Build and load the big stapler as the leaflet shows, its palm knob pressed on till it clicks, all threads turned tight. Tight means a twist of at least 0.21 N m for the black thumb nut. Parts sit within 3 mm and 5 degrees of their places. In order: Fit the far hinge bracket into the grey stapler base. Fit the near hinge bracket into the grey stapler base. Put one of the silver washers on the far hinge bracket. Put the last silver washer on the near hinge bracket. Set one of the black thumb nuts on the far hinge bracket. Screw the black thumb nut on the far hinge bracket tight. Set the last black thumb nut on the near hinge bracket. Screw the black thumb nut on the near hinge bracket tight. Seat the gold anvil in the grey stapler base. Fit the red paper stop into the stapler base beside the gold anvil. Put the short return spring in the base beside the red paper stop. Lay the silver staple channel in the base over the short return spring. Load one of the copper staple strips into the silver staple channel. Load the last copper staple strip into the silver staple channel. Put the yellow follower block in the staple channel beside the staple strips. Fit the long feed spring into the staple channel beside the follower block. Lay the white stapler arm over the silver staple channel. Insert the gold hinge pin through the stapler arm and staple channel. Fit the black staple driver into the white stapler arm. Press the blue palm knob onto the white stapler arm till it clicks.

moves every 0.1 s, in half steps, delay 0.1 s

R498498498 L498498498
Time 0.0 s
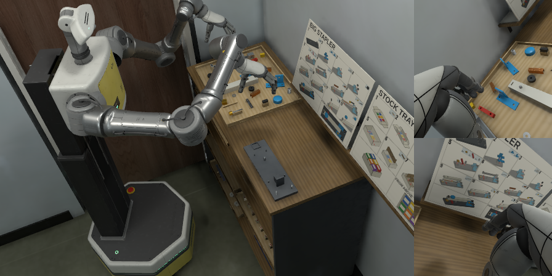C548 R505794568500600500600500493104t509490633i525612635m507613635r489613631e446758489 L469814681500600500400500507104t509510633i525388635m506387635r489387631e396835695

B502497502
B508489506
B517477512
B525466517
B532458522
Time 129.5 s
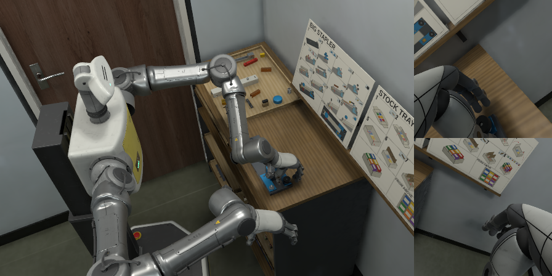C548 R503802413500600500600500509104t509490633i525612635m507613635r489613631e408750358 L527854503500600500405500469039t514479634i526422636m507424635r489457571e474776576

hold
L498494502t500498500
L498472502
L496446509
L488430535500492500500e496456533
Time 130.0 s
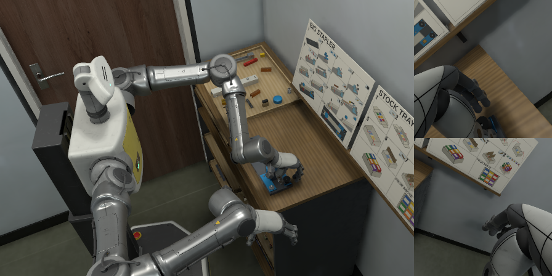C548 R503802413500600500600500509104t509490633i525612635m507613635r489613631e408750358 L527851503500600500405500469035t514475634i526423636m507424635r489457571e474773577

L479428565500486500500e491450550
L470446593500482500500e484456570
L465470608500480500500e478474583
L462490615500480502500e473488588
L462496617500480502500e469494587
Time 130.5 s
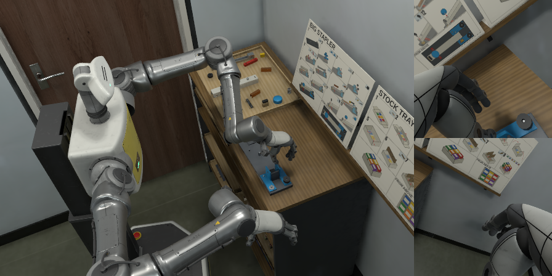C548 R503802413500600500600500509104t509490633i525612635m507613635r489613631e408749358 L521838522501600500410501457035t514475634i526423636m507424635r489457571e469764596

L464500616500480502500e464490584
L462500617500480502500
L460502619502480502500
L460500617502480500500
L460500615500480500500e446494575
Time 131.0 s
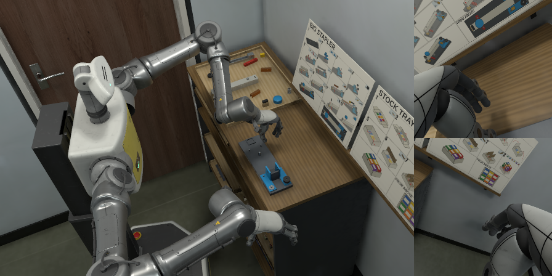C548 R503802413500600500600500509104t509490633i525612635m507613635r489613631e408750358 L512838551501600500418500442035t514475634i526423636m507424635r489457571e458762619

L458500615500480502500e442488571
L455500614500480502500e436488572
L453500612500480502500e433490567
L453500612500480500500
L451500610502480500500
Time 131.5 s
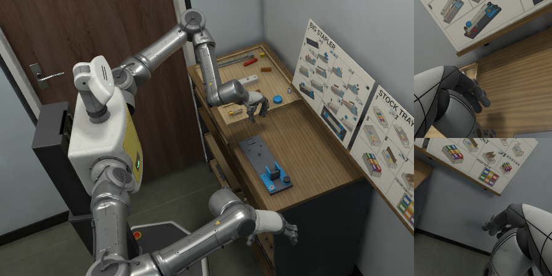C548 R503802413500600500600500509104t509490633i525612635m507613635r489613631e408750358 L502838580501600499430500429035t514475634i526423636m507424635r489457571e440759638

L448500609502480502500
L446498607500480502500e418486551
L444498606500480500500e415484546
L442498606500480500500e410486543
L441500604500480502500e409488539
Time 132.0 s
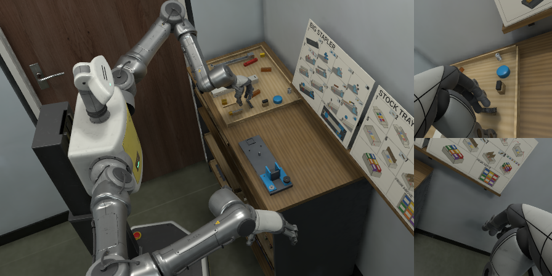C548 R503802413500600500600500509104t509490633i525612635m507613635r489613631e408750358 L489838608501600500443500417035t514475634i526423636m507424635r489457571e417756652

L439500602500480502500e408486533
L437500601502480500500e411484524
L437500601502480500500
L435500601500480500500
L435498601500480500500
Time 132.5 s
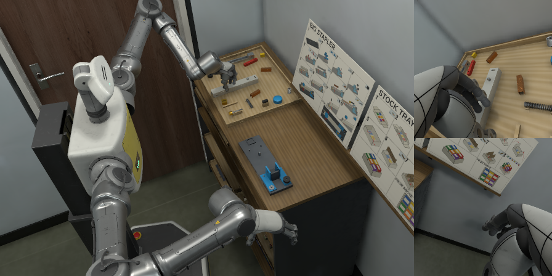C548 R503802413500600500600500509104t509490633i525612635m507613635r489613631e408750358 L473838634500600500459500409035t514475634i526423636m507424635r489457571e393752659

L435498599500480500500
L434498597502482500500
L435504599502480500500
L436512597500480500500
L441532588500480502500
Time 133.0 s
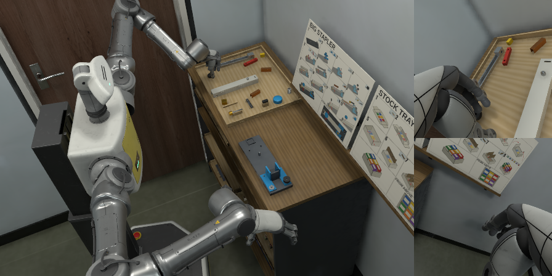C548 R503802413500600500600500509104t509490633i525612635m507613635r489613631e408750358 L457839659501600500475500403035t514475634i526423636m507424635r489457571e372748658

L448548574502482502500
L466554549502488500500
L484548523500494500500
L493530505500496500500
hold
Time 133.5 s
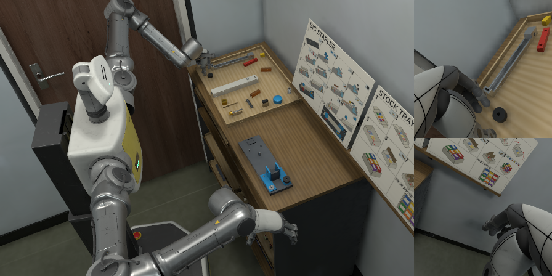C548 R503802413500600500600500509104t509490633i525612635m507613635r489613631e408750358 L448851673500600499486499401035t514475634i526423636m507424635r489457571e372749659

hold
hold
hold
hold
hold
L498498498
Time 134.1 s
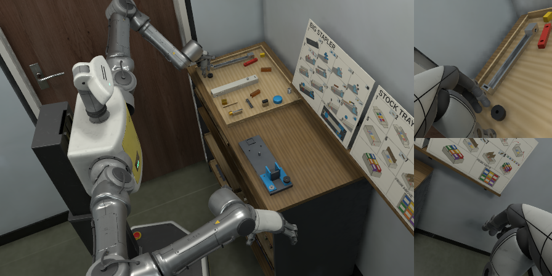C548 R503802413500600500600500509104t509490633i525612635m507613635r489613631e408750358 L448851673500600500487500401035t514475634i526423636m507424635r489457571e372750659

hold
L498498498
hold
L500500500t500502500i500499500m500498500
L509504506i500498500
L517510513m500498500
L519520515t500501500
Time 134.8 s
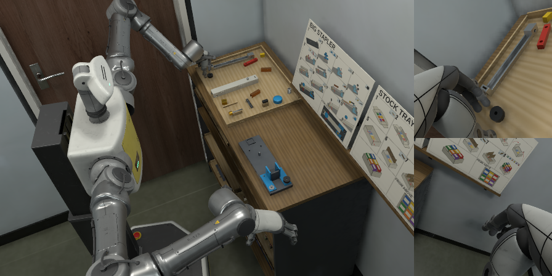C548 R503802413500600500600500509104t509490633i525612635m507613635r489613631e408750358 L450852674500600500487500401038t514476634i526422636m507422635r489457571e374750659

L514530512
L507530507
L500524502
L498512500
hold
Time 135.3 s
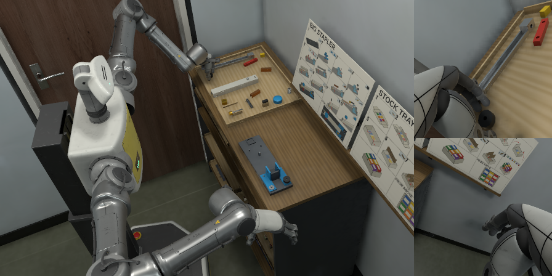C548 R503802413500600500600500509104t509490633i525612635m507613635r489613631e408750358 L452859676500600500487500401039t514477634i526421636m507421635r489457571e378753660

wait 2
Lt501496500i500506500m500504500
Lt501495500i500507500m500505500
Lt501495500i500507499m500505500
Lt501496500i500507499m500505500
Lt501496500i500506500m500505500
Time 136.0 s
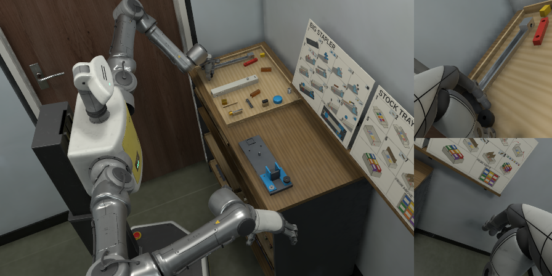C548 R503802413500600500600500509104t509490633i525612635m507613635r489613631e408750358 L452859676500600500487500401027t515472634i526429635m507427635r489457571e379753660

Lm500505500
Lt500501500i499499500m500505500
Lm500505500
Lt500495499i499504499m500501499
Lt501488497i500507498m500502498r500500497
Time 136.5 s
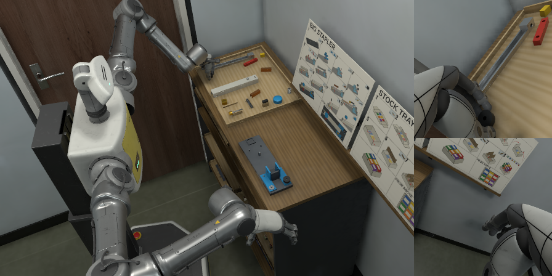C548 R503802413500600500600500509104t509490633i525612635m507613635r489613631e408750358 L452859676500600500487500401023t515472634i525431635m507433636r489457571e379753660

Lt501489498i500506499
Lt501490498i499506499m500504499r500500497
Lt501489497i499507498m500504498r500500497
Lt501488497m500505498r500500497
Lt501487497i499508498m500505498r500500497
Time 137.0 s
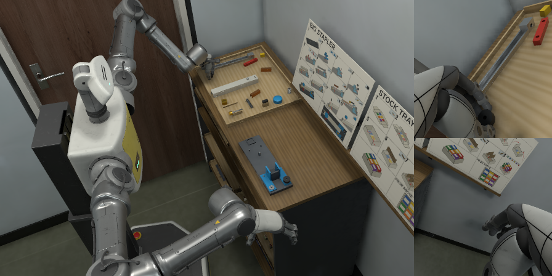C548 R503802413500600500600500509104t509490633i525612635m507613635r489613631e408750358 L452859676500600500487500401020t515469634i526433636m507433635r489456567e379753660

Lt501487497r500499497
Lt501487497r500499497
L498486498
L498466498t501487496i498508497r500499498
L503440491502504500500
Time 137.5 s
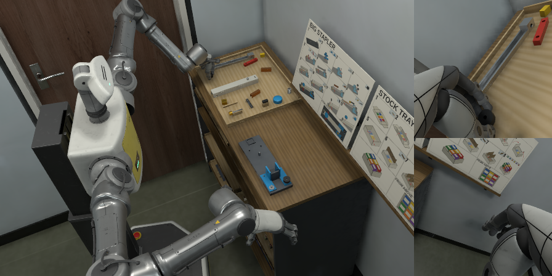C548 R503802413500600500600500509104t509490633i525612635m507613635r489613631e408750358 L452857676500600500487500401020t515469634i526433636m507433635r489455562e377752660

L513416479502510500500
L527414457500516500500t502487497r500499499
L545430433500518500500t502485496i498509497m499506498
L556456415500520500500t502484496i498510497m499507498
L565478407500520500500t502482496i498511497e560508504
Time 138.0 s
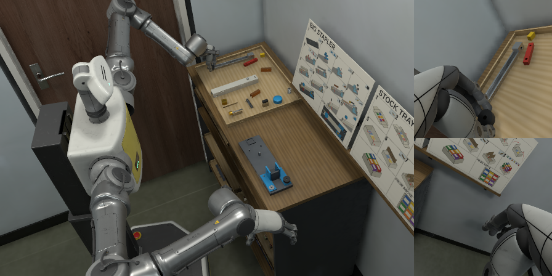C548 R502802413500600500600500509104t509490633i525612635m507613635r489613631e408750358 L459839665500600501476501403019t515469634i525433636m507433635r489454561e376749659

L564492403498520498500t502482496e571512501
L564496403500520498500t501488497i499509497m500504498e581512498
L560500404500520500500t502487496
L562498404500520500500t501488496
L562500402498520498500t502486496
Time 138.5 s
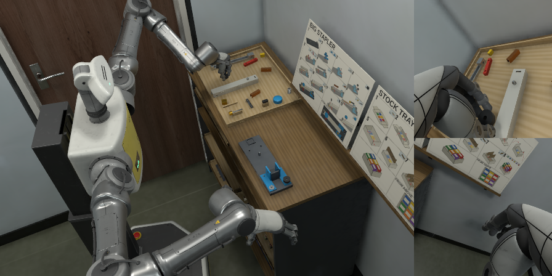C548 R503802413500600500600500509104t509490633i525612635m507613635r489613631e408750358 L475838641501600501459501409019t515469634i526434636m506433635r489454561e395752658

L562498402498520498500t502487497i499508498
L557498400498520500500t502485496i499509497e591512475
L555498399500520500500t502485496m500505498e594510469
L551500397500520498500t502483496i498511497m500506498e589510466
L548498396500520498500t502486496i498509497m500505498
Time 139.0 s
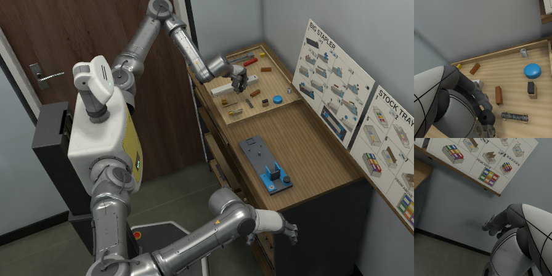C548 R503802413500600500600500509104t509490633i525612635m507613635r489613631e408750358 L491838615501600500444501417019t515469634i526434636m507433635r489454561e418756652

L544498395500520498500t502485496i498510497
L540498393500520498500t502487496i498509497m500504498
L535500392498520498500e582510445
L531498389498520500500t502485496i498510497m500505498
L527498390498520500500t502484496
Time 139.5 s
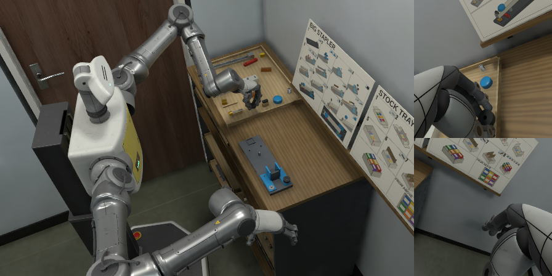C548 R503802413500600500600500509104t509490633i525612635m507613635r489613631e408750358 L502838588502600500430501429019t515469634i526434636m507433635r489454561e439759639

L525498388500520498500t502483495
L521498389500520498500t502482495i498511496m499506498e569510431
L518498387500520498500t502488497i498509497m499504499e566506425
L514498386498520498500t502486497i498510497e560508426
L508498387498520498500t502484496i498511496m500505498e555510421
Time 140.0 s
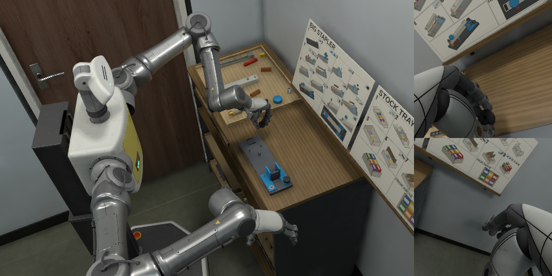C548 R503802413500600500600500509104t509490633i525612635m507613635r489613631e408750358 L508838558502600500419501442019t515469634i526434636m506433635r489454561e456761621

L506498387498520498500t502482495m500506498
L504500387498520500500t502482495i498512496
L506498387498520500500t502482495e543508413
L504498386500520498500t502482495
L504498386500520498500
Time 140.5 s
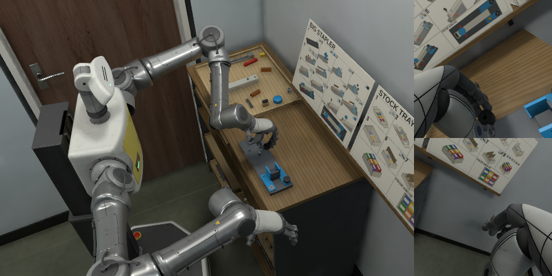C548 R503802413500600500600500509104t509490633i525612635m507613635r489613631e408750358 L510838529501600499410501457019t515469634i526434636m507434635r489454561e468763600

L504500386498520498500e530512407
L505510389498520498500e525514410
L504522396498520498500e519524415
L502536420498516500500e514534430
Re504502499 L502542455
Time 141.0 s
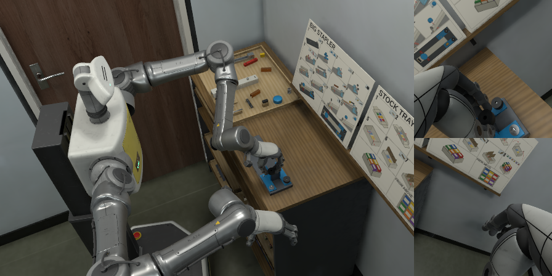C548 R503802413500600500600500509104t509490633i525612635m507613635r489613631e408749358 L512841500502600499404501473019t515469634i526434636m507434635r489454561e473767578

L499544486498502498500
L496538501
L499516504t502488497i499509497m500503499
Lt502488497
hold
